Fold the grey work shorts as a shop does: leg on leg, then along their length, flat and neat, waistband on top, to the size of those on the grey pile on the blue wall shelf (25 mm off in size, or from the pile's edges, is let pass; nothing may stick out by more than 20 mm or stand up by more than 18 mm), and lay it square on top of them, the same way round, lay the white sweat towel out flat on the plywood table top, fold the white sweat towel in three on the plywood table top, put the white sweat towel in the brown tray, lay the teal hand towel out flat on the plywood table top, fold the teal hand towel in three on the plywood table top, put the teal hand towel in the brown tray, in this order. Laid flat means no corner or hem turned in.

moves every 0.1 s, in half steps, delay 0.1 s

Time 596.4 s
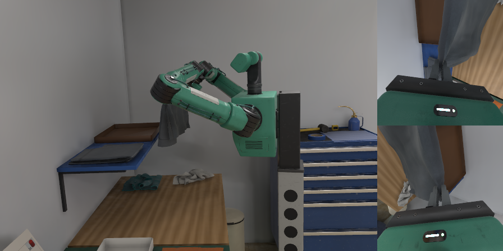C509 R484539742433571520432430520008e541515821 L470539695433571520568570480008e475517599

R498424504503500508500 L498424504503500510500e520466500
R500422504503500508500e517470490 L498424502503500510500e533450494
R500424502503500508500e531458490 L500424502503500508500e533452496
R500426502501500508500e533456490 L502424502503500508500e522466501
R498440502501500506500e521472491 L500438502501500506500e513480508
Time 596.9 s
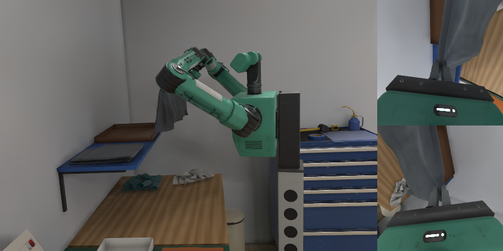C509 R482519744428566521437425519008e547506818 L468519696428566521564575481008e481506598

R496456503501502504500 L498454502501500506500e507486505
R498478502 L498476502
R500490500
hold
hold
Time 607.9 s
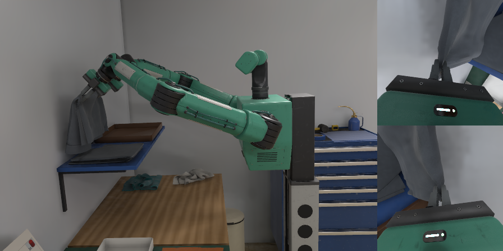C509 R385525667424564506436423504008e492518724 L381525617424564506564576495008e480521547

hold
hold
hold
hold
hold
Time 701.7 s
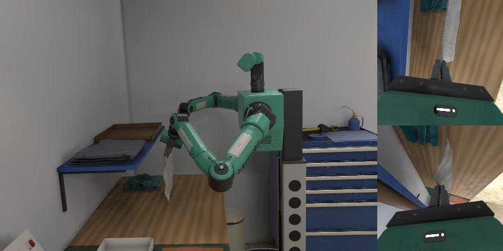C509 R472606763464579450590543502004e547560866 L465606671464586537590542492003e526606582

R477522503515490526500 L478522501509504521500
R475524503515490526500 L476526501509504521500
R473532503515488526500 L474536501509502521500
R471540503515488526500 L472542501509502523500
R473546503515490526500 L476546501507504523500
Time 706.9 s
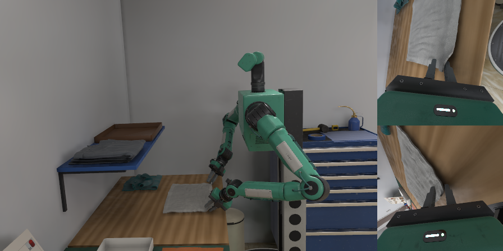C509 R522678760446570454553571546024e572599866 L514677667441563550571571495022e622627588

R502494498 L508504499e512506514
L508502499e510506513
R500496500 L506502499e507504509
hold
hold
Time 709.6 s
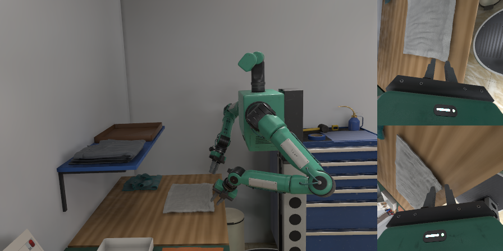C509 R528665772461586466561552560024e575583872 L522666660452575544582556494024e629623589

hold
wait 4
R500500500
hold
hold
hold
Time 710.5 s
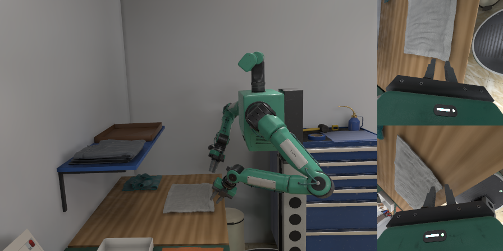C509 R528664772463587467561550562024e574582872 L522664660453576544583555494024e628623588

R498502500498494500500
R494506499498484500500
R490508501496474501500
R488510501494470501500e494478503
R490510501494468501500
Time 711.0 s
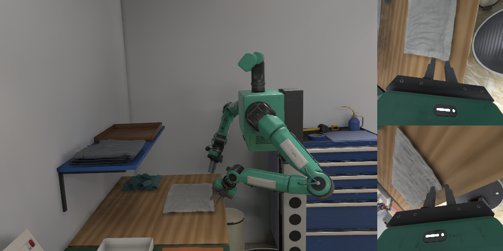C509 R526666772467586461553551568024e574581872 L522664660453576544583555494024e628623588

R488510501494466501500
R490510501492466501500
R490510501492466501500
R490510503494466501500
R490510503494466501500
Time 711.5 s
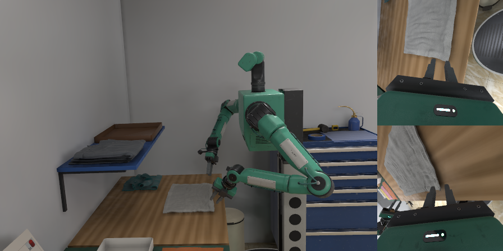C509 R522669773480583447530556577024e570576873 L522664660453576544583555494024e628623588

R490510501494468501500
R490510501494468503500e465488494
R494508501494474501500e470490494
R496504501496480501500
hold
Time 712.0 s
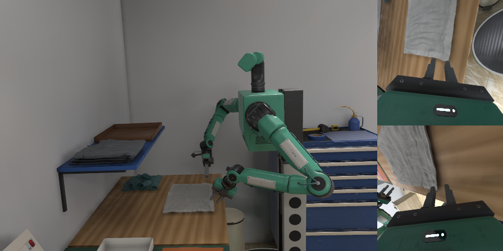C509 R519672774494579439509561579024e562573871 L522664660453576544583555494024e628623588

R502500500500496500500
R502498498
hold
hold
hold
R502498496502500500518 L489494509494508501518
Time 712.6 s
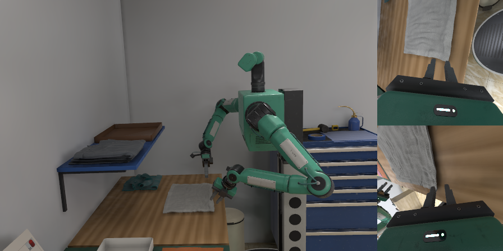C509 R519672774496579439506561579024e561573871 L522664660453576544583555494024e628623588

R503498494508500499500 L475490523488516501500
R503498492512500499500 L461488536484524500500
R503498490514500500500 L452486545482530500500
R505498489516500500500 L452484548480534502500
R505498491516500498500e469498488 L453484551480534502500
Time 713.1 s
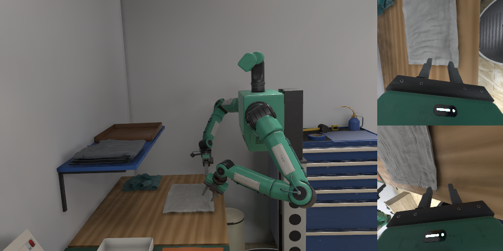C509 R519672772496584446506554584042e558573870 L513662668461582542580553472042e609633588

R505498491516500498500 L455486555478534501500
R505500491516500500500 L457490557480534502500
R505500491514500500500 L458492559480532502500
R505500491514500500500 L460494562480532500500
R505500491514500500500 L462496564482530500500
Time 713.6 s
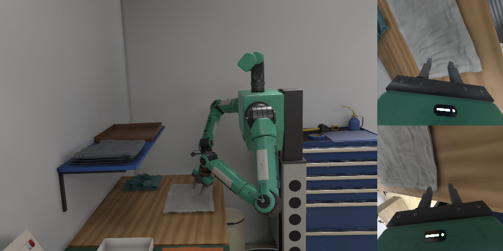C509 R520672769497591458507542591042e551574867 L501659683471589536565545439042e576644596

R505500491514500500500 L464498566484528500500
R505498489514500500500 L463500570484526502500e400504562
R505500489512500499500 L463502574484526502500e389486549
R503500490512500499500 L462502578486526500500e380470544
R503500490512500499500 L462502580486524500500e381462548
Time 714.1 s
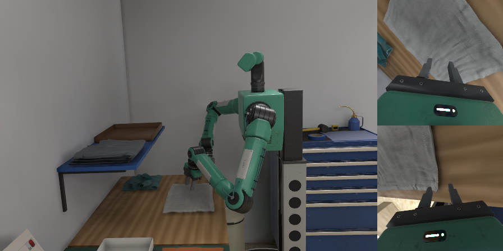C509 R521672767498595469507531595042e544576863 L492660700478594528549535420042e547646612

R503500490512500499500 L464504580486524500500e389456553
R503500488512500499500 L464504582486524500500e399456566
R503500488512500499500 L463504584486524500500e407452571
R503500488512500499500 L465506584486524502500e420456581
R505500491512500499500 L468506583486524502500
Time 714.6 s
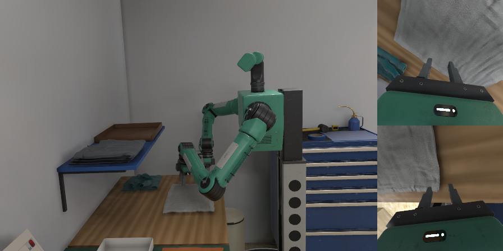C509 R521673765498598480507520598042e537578858 L480662724484597518528522406042e519635628

R505500491512500499500 L470508583486524500500
R503500490512500499500 L474508583486526500500
R503500490512500499500 L476510580486524500500
R503502490512500499500 L478516580488520501500
R503504490510500499500 L481524576492516501500
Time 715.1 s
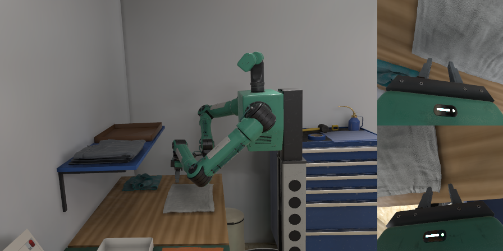C509 R522673762499600491508509599042e529580852 L473665747487599507506508400042e506626652

R503508490510500499500 L485534577492514503500
R503508490510500499500 L487540575492514503500
R503508494508500499500 L493536560494510501500
R503504494 L495528542498508500500
R503502494502500500500 L500514520
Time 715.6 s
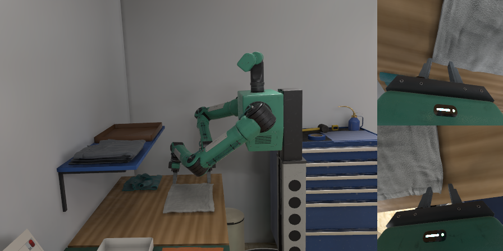C509 R522675761500600499508501600042e523583846 L469674765486599501494500400042e505620675

L501502506
hold
hold
R502502500 L502502498
R502506498 L502506496
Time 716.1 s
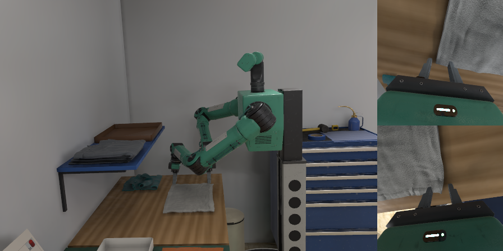C509 R522676760500600500508500600042e522584845 L469675767486599501493500400042e506620678

R500512496e493502491 L504510497
R501514494 L504512497
R501514494 L504514499
R502514496 L504514499
R502514496 L506512499
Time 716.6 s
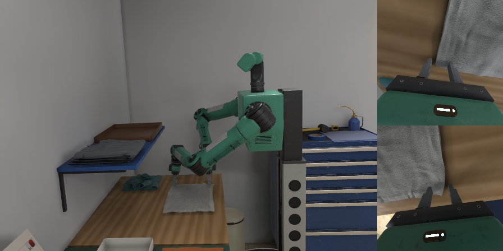C509 R522679760500600500508500600042e521585844 L469679767486599501493500400042e507621678

R500514496 L506512499
R500512496 L504510499
R500508496 L502510496
R502506498 L502510498500500500500
R502506498
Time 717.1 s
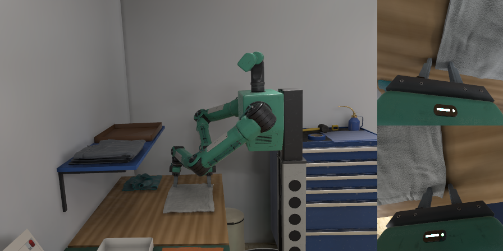C509 R522682759500600499508501600041e521587843 L470681767486599501492500400042e508621678

hold
hold
L502506496
hold
L502506498
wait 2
R502506498502500498497 L502504498502500500497
hold
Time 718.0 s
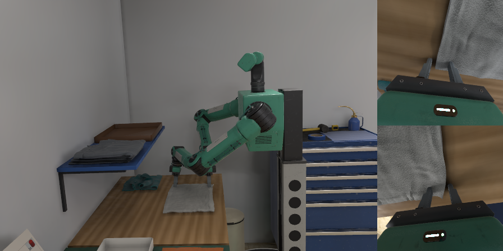C509 R522682759500600499508501600041e521587843 L470681767486599500492499400043e507621679

R502506500502500500497 L502506498502500500497
hold
R502506502502500500497 L502506498502498498497
hold
R502506502502500498497 L502506498500500500497
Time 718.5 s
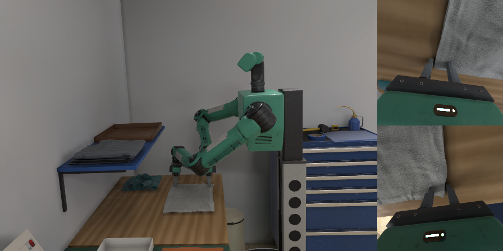C509 R522682759500600499507501600033e521587843 L470681767486599501493499400036e507621679

hold
R501506504504500500497 L504506500502500500497
hold
R502506502502500500497 L502506500502500498497
hold
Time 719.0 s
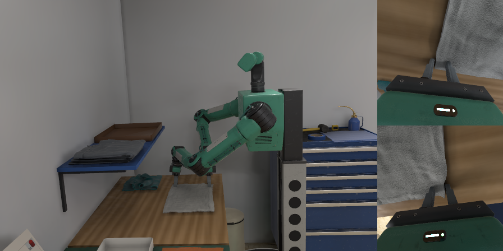C509 R522682759500600499507501600029e521587843 L470681767485599500492499400031e507621679

R502506502502500498497 L502506500502500500497
hold
R502506502504502500497 L502506500502500500497
hold
R502506502502500500497 L502506500502500500497
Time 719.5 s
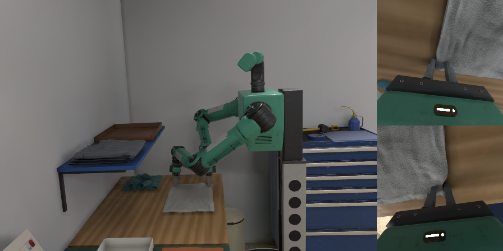C509 R522682759500600499507501600022e521587843 L470681767486599500492499400025e507621679

hold
R501506504502500498497 L502506498502500498497
hold
R502506502502500500497 L502506498500498500497
hold
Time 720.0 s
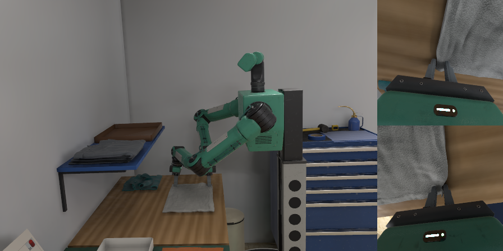C509 R522682759500600499507501600018e521587843 L470680767486599501492500400023e507621678

R504506502502500500497 L502506500502500500497
hold
R502506502502502498497 L502506498502500498497
hold
R502506502502500500497 L500506498500500500497
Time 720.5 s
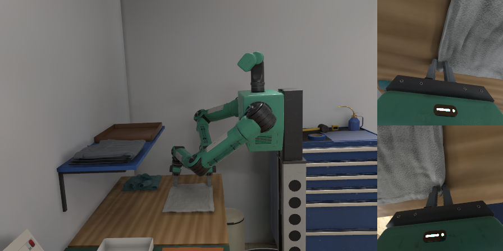C509 R522682759500600499507501600014e521587843 L470680767486599501492500400019e507621678

R502506502502500500500
R504506502502500500497 L502506500500500500497
hold
L502506500502500500497
hold
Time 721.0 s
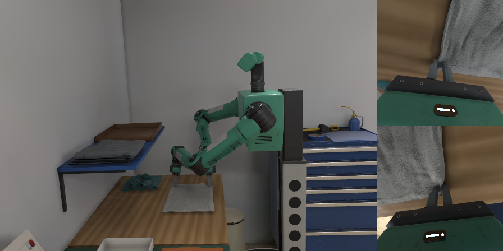C509 R522682759499600499507501600014e521587843 L470680767486599500492499400015e507621679

L500506498502500500497
hold
L502506498500500498497
hold
hold
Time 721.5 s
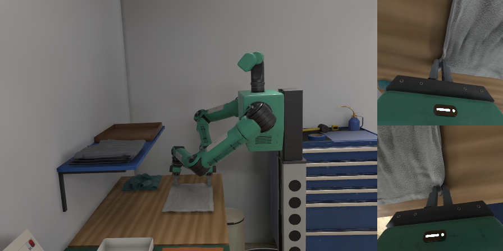C509 R522682759499600499507501600013e521587843 L470680767486599501492500400009e507621679

hold
L500506498502498500497
L500506498502498500507
L502506498500500500497
hold
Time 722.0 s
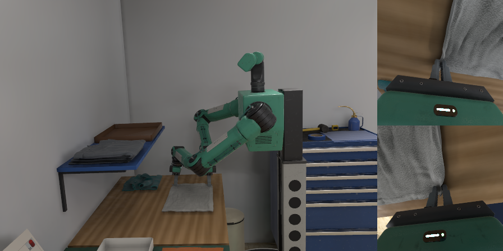C509 R522682759499600499507501600013e521587843 L470680767486599501493500400007e507621678

hold
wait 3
L500506498500500500507
hold
hold
hold
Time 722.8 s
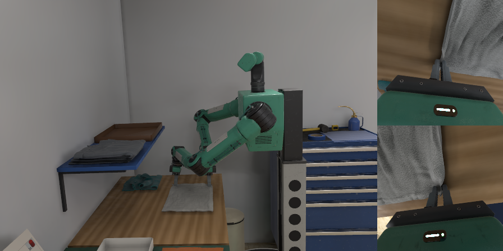C509 R522682759499600499507501600013e521587843 L470680767486599500492499400005e507621679

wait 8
R502506502502500498493 L500506498502500500490
R502506502502500498493
hold
hold
hold
hold
R502494498 L501494494
R503480492504502499500 L499482488502500500500
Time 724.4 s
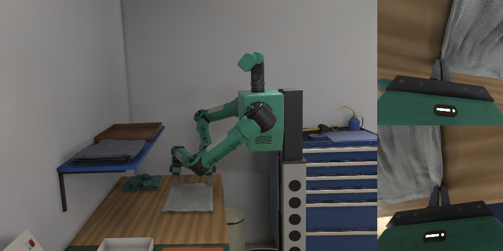C509 R522682759500600500507500600006e521587843 L470680767486599501492500400004e507621678

R502466484504500499490e480484483 L498468482504500500500
R501456476506500501500e474478479 L499458476506500499500e494502469
R501454472508500501500e469482470 L499456472508500499500
R502458468508500499500e466486464 L500458468510500499500
R500462464510500499500 L498460464512500499500
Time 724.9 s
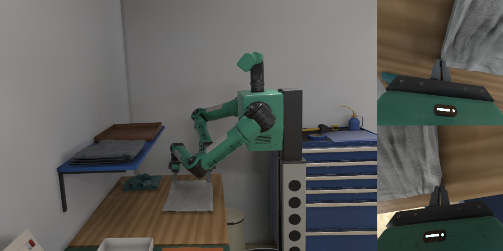C509 R522673755500600504508496600004e516584838 L469673763486599505492504400004e506622671

R499466460510500499500 L499466460512500499500
R499472458512500499500 L499472458514500500500
R499476456514500500500 L499476456516500498500
R500480454516500498500 L497480455518500498500
R498482453516500498500 L498482453520500498500
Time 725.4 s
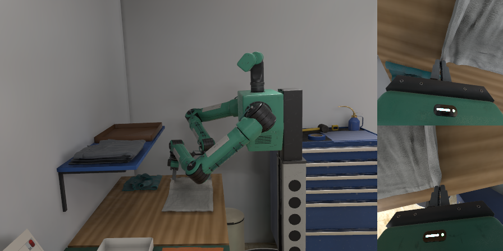C509 R521665744501599514508486599004e505582823 L469664752487598517493517402004e505624655

R498486451516500498500e466500419 L498486451520500498500
R498490451516500500500e468496415 L498488451520500498500
R498494451516500500500e474502416 L500494452520500498500
R500498452516500500500 L498500451520500498500
R500504452516500498500 L498506453520500498500
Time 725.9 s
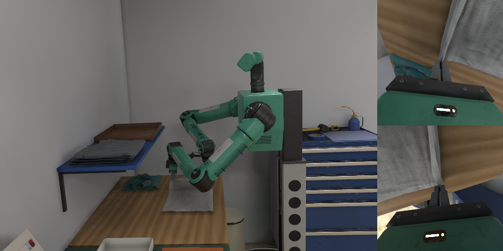C509 R520662732502596528507472596004e496582802 L468661740488593535493534406004e510628637

R500510452518500498500 L498508453522500499500
R498514453518500498500 L500512454522500499500
R497514455516498500500 L499514456520500498500
R499516458514498500500 L499518458518500498500
R499522460514500500500 L499522460518500500500
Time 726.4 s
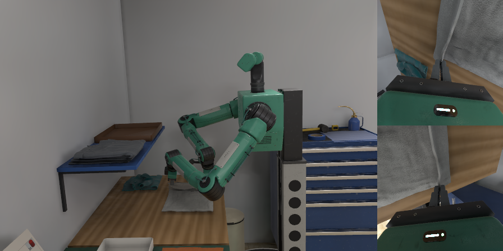C509 R519665719504590543507457590004e494586781 L467664727490585552494551414004e519632620

R499526460514500500500 L499526460516500500500
R499528460512500499500 L499528462514500500500
R500532464508500499500 L498530464512500499500
R500534468506500501500 L500534468510500499500
R499530474 L501528476
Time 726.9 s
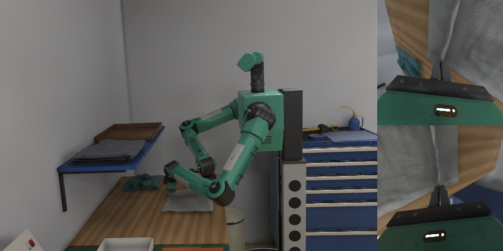C509 R518672708505585553506447584004e496593764 L466671716490577563494562422004e528634609

R500522482 L500520484
L501512494
R502504500500500500500 L502504500
hold
hold
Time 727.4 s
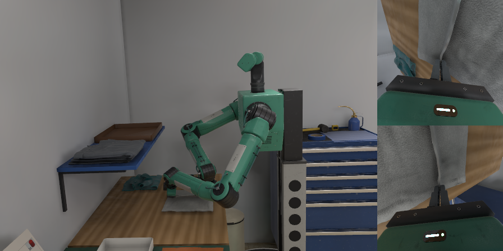C509 R518677704504584554506446584004e499596759 L465676712491576564494564424004e531635606

hold
hold
R502496502
R504496502e498492498 L501498504
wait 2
R502500502
